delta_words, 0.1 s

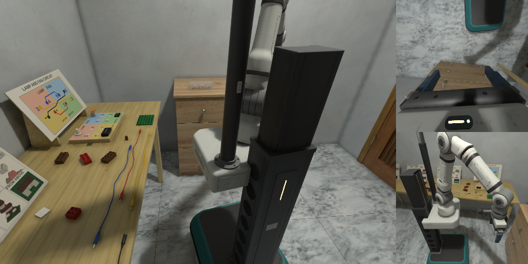R 401 318 1113, 0 100 0, -96 0 -28, 110. Base. Camera 567, 0 51 86, 100 0 0

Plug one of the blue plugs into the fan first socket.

R left 6 away 2 tipaway 0 B521498570
